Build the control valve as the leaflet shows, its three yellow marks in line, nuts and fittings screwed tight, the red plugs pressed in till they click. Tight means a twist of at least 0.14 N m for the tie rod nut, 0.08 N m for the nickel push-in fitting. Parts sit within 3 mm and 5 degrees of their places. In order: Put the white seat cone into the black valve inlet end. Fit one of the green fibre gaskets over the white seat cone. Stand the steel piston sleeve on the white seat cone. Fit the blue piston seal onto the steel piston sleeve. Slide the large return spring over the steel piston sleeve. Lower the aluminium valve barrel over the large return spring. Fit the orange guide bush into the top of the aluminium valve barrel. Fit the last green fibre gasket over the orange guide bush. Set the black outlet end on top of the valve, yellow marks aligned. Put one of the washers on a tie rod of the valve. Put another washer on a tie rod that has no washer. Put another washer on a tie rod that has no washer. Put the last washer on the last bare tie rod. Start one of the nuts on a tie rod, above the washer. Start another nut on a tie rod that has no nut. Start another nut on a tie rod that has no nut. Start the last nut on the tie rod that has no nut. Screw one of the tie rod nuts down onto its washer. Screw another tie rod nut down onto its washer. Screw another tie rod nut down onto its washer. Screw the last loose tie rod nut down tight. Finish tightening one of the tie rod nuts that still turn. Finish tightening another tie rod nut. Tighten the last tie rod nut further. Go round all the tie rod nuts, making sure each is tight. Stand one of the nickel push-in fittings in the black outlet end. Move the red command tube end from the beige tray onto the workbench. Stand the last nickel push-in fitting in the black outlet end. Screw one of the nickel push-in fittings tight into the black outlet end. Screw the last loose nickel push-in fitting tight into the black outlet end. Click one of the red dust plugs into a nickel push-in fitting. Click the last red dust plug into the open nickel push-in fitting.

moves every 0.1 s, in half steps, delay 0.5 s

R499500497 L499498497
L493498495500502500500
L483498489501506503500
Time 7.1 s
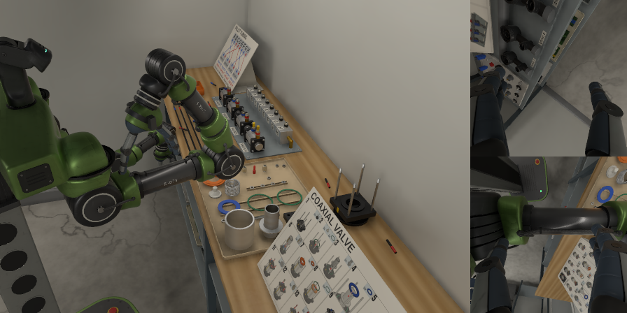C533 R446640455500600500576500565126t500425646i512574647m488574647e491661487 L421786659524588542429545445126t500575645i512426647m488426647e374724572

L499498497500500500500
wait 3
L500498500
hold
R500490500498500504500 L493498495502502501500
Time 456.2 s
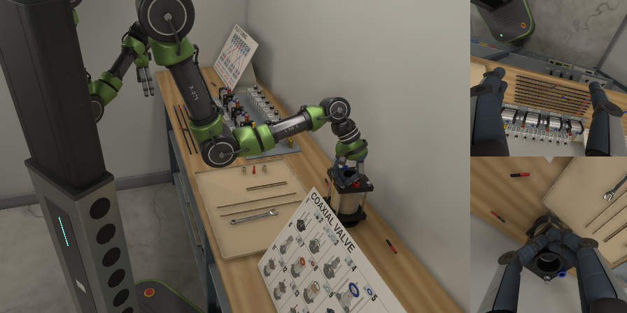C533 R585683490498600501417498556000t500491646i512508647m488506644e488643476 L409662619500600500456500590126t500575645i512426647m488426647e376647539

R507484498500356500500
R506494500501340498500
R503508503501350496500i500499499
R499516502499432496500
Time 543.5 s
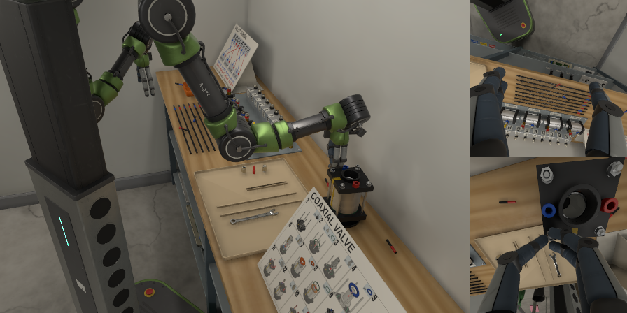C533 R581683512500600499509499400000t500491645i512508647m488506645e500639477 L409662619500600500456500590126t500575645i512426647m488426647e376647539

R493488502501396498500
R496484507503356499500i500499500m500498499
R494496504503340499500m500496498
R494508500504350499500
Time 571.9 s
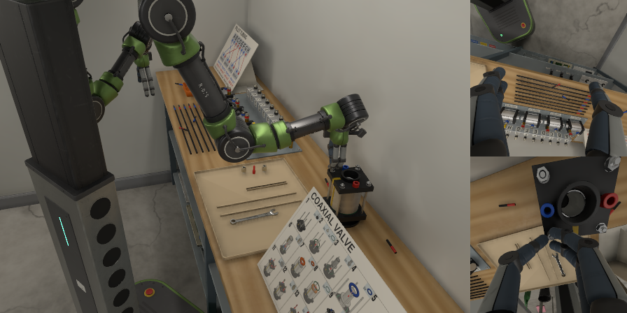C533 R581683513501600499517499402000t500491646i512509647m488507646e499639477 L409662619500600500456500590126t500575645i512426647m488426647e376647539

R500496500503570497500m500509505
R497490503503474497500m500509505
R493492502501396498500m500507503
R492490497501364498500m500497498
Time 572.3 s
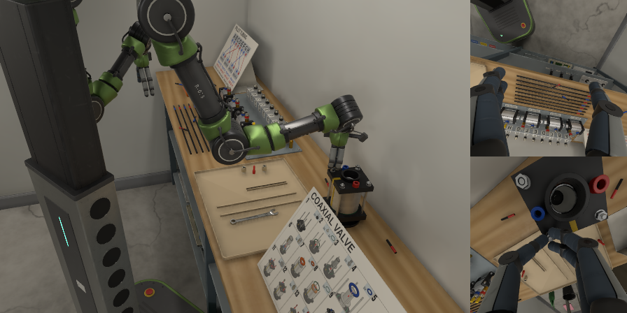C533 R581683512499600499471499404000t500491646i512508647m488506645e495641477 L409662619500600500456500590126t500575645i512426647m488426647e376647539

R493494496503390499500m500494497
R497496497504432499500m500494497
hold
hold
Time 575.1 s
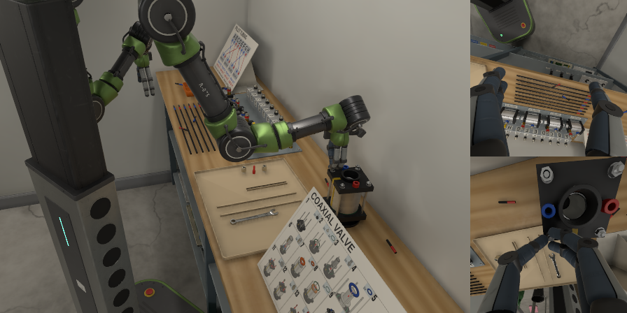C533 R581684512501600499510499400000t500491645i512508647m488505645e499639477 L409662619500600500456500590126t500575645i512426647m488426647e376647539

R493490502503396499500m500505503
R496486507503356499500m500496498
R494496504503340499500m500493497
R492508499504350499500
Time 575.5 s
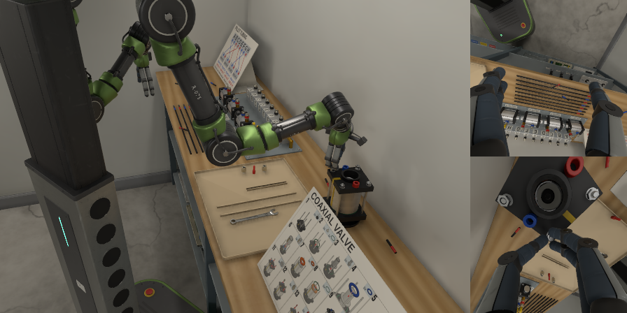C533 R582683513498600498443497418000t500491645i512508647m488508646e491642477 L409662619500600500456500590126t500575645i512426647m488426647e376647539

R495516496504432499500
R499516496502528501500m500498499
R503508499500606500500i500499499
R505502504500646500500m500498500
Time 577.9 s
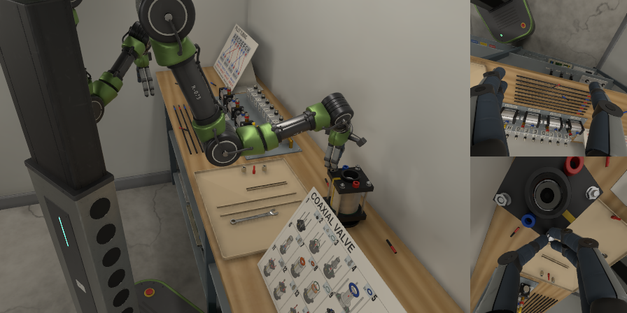C533 R581684512498600498443497418001t500491645i512509647m488510647e490642477 L409662619500600500456500590126t500575645i512426647m488426647e376647539

R495518496504432499500m500498499
R499516496502528501500
R503508499500606500500
R505504504500646500500i500502500
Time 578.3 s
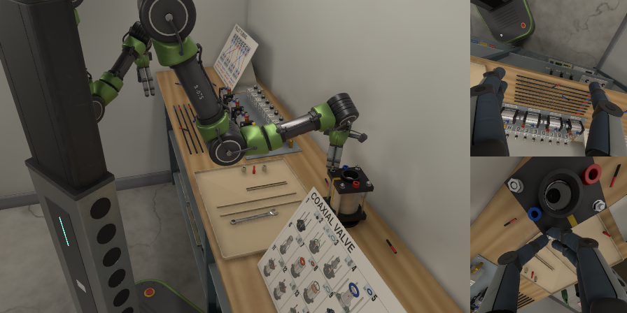C533 R581683513499600498477498403001t500491645i512508646m488511648e493642477 L409662619500600500456500590126t500575645i512426647m488426647e376647539

R505498504501662498500
R506494500503652497500t500501501i500503501m500499501
R501490498503570497500i500503502
R497484497503474497500t500502501i500503502m500497500
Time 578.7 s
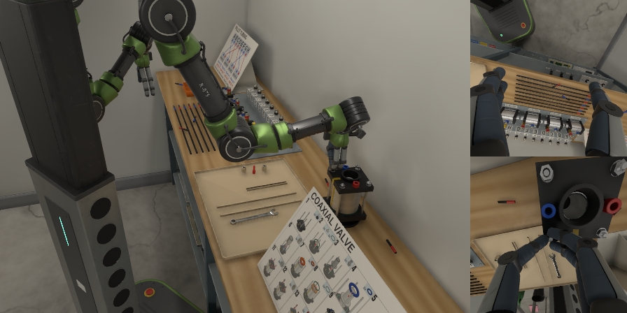C533 R581684512500600499509499400000t500491645i512507646m488508646e499639477 L409662619500600500456500590126t500575645i512426647m488426647e376647539

R495482502501396498500
R498486506501356498500t500500499i500497499m500499499
R496498507503340499500i500497499
R494510500504350499500m500501500
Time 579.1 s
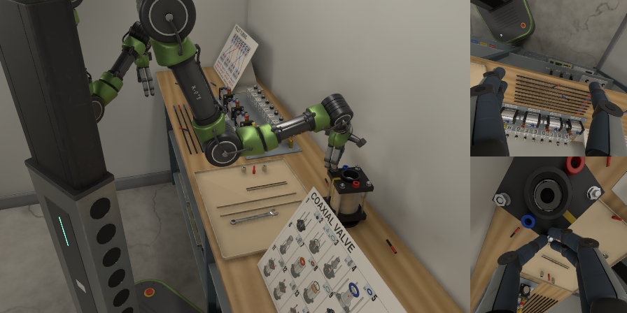C533 R581684513498600499436498423002t500490646i512509646m488509647e490642477 L409662619500600500456500590126t500575645i512426647m488426647e376647539

R493516496504432499500m500501500
R498518495504528501500m500502501
R502514501502606501500m500505502
R504508506499646502500m500508504
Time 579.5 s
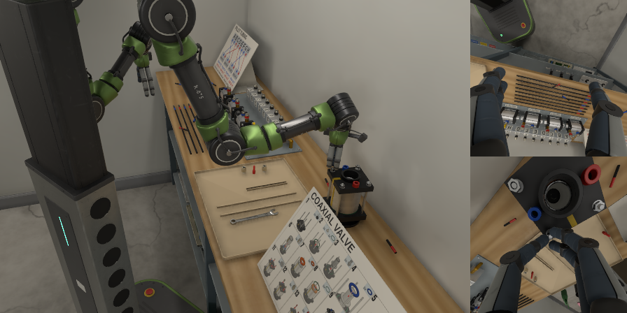C533 R581683513500600498477498403000t500492646i512510648m488507647e493642477 L409662619500600500456500590126t500575645i512426647m488426647e376647539

R505506504500662500500m500511505
R504504499503652499500m500511505
R501498498503572497500
R497490503503476497500m500507504
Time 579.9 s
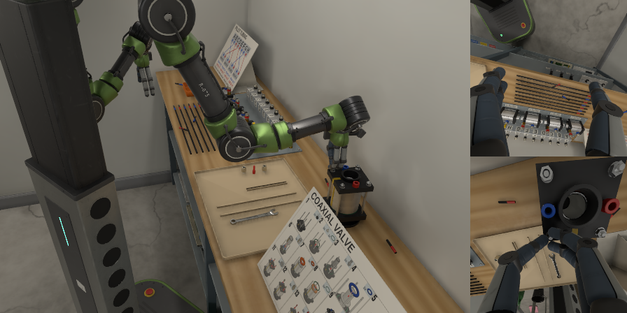C533 R581684512501600499510499400000t500491645i512508647m488504644e499639477 L409662619500600500456500590126t500575645i512426647m488426647e376647539

R494488500503396497500m500500501
R492490497503364499500i500500499m500495499
R492494497503388499500m500494498
hold
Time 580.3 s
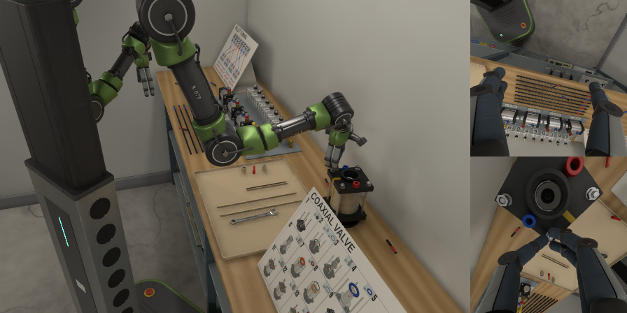C533 R582684512498600499436498423000t500491645i512508647m488509646e491642477 L409662619500600500456500590126t500575645i512426647m488426647e376647539

R498496499503470499500
hold
hold
hold
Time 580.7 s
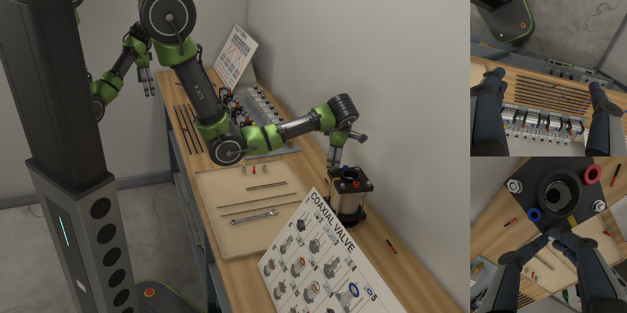C533 R581683512499600499475499403002t500491645i512508646m488512648e492642477 L409662619500600500456500590126t500575645i512426647m488426647e376647539

R496506501500450500500
R493512502500418500500
R496516501500458500500
R498514499499536502500
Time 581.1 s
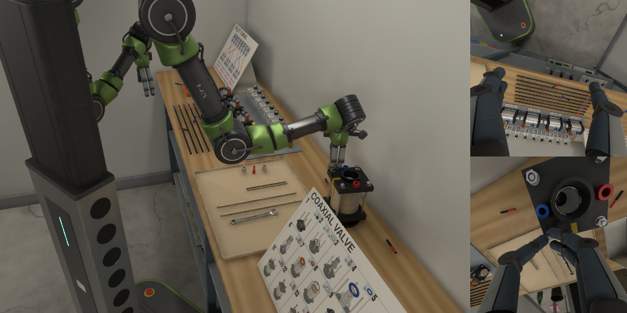C533 R581683513500600500496500400000t500491645i512508646m488509647e496640477 L409662619500600500456500590126t500575645i512426647m488426647e376647539

R504508501499610502500i500500501m500499499
R505502504500648500500
R505498504501662498500i500501502m500498499
R504494499503650497500t500502500i500500502m500496499
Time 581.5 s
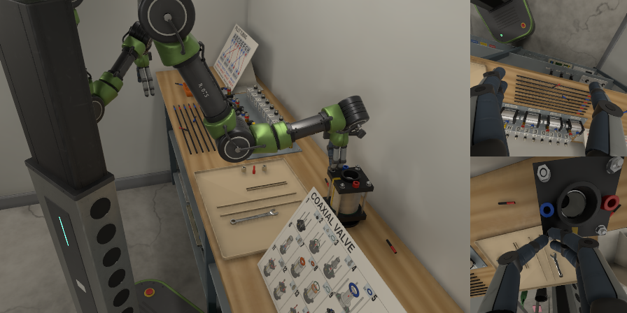C533 R580684513501600500520499402000t500491645i512508646m488509647e499639477 L409662619500600500456500590126t500575645i512426647m488426647e376647539

R501488498503570497500t500503499m500495499
R496484499503474497500t500504499i500499500m500494499
R495482502503396499500t500504498i500498498m500494498
R497486508503356499500t500499500i500499497m500502500
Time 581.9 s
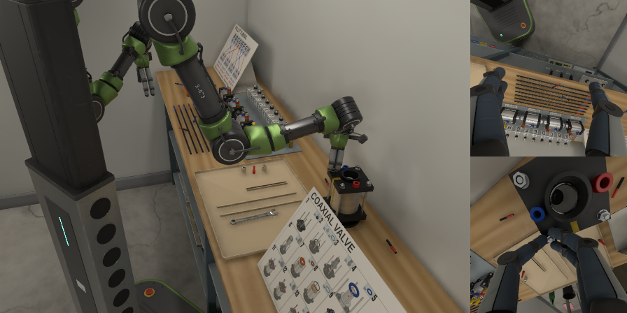C533 R581685513499600498471498404002t500490646i512508647m488509647e495641477 L409662619500600500456500590126t500575645i512426647m488426647e376647539

R496496507503340499500i500500499
R493508502504350499500i500500499
R492516497504430499500
R498516495504526501500m500501501
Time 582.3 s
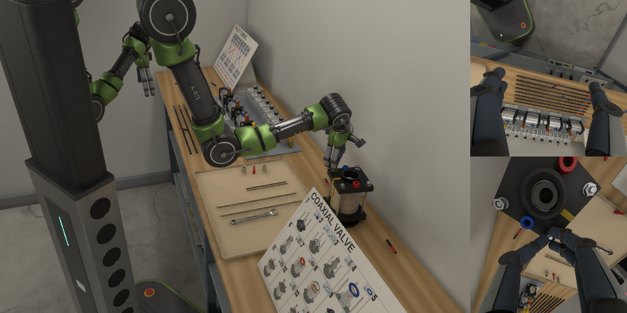C533 R581684512499600499442498419000t500493645i512508648m488505646e489643477 L409662619500600500456500590126t500575645i512426647m488426647e376647539

R501514498502606501500m500503503
R505508504500648500500m500504504
R504506506500662500500
R503502503503652499500i500500501m500508505
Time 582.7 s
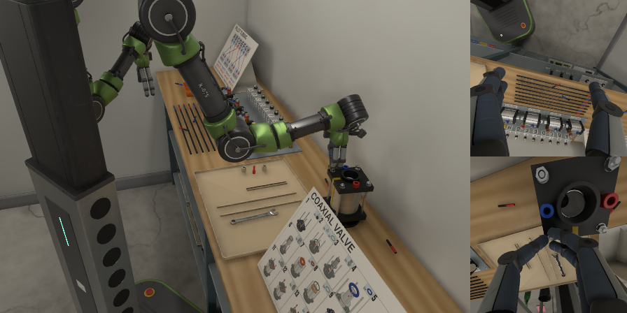C533 R581683513500600499517498401000t500491645i512508646m488507645e499639477 L409662619500600500456500590126t500575645i512426647m488426647e376647539

R500500500503570497500m500509505
R494494498503476497500m500511505
R493492502503396499500m500512504
R494492504502356501500
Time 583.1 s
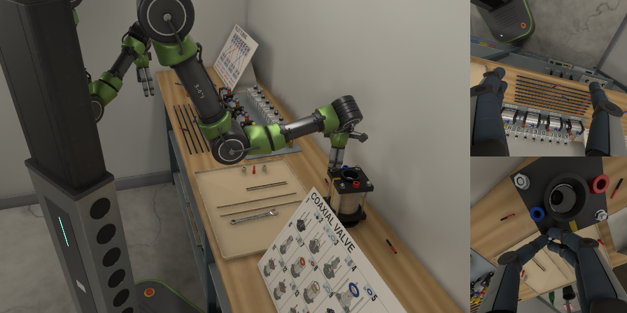C533 R581684512499600498471498404000t500491645i512508646m488505645e495641477 L409662619500600500456500590126t500575645i512426647m488426647e376647539

R494498504503340499500m500498498
R494508500504350499500i500499499m500493497
R492516497504430499500m500492497
R498516495502528501500m500495498
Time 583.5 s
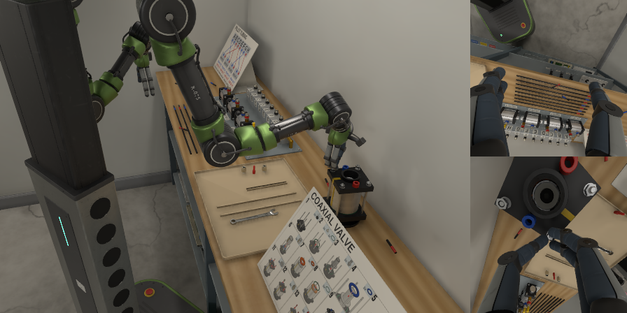C533 R581683513499600499442498419002t500491645i512508647m488511649e489643477 L409662619500600500456500590126t500575645i512426647m488426647e376647539

R502508501502606501500m500495498
R505502504500648500500i500502501m500493498
R505500504501662498500i500505503m500491498
R504496501503652499500t500502500i500506503m500490497
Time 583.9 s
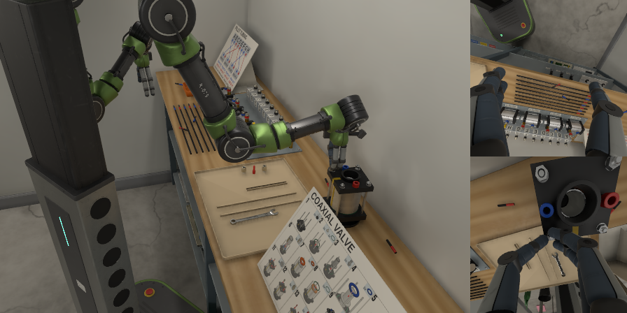C533 R581684513500600499517499402002t500491645i512508647m488512648e498639477 L409662619500600500456500590126t500575645i512426647m488426647e376647539

R501492498503570497500i500507503m500490497
R496486499503474497500t500503500i500507503
R496484501503396497500
R496486505503356499500t500499500i500495498m500507502
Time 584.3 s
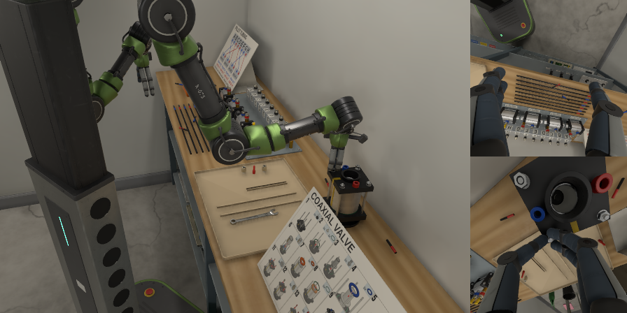C533 R581685512499600498471498404001t500490645i512506646m488509647e495641477 L409662619500600500456500590126t500575645i512426647m488426647e376647539

R496496505503340499500i500494497m500507502
R493508502503350499500
R494516498504432499500
R498516495502528501500
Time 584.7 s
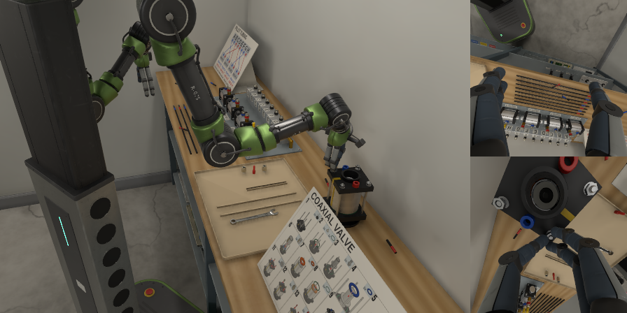C533 R581684513499600499437498423000t500491646i512512649m488501645e489643477 L409662619500600500456500590126t500575645i512426647m488426647e376647539

R504510499502606501500m500503501
R507506504500646500500i500501501m500505502
R508502503500662500500t500501499i500503502m500507503
R506500500503652499500t500502499i500505503m500508504
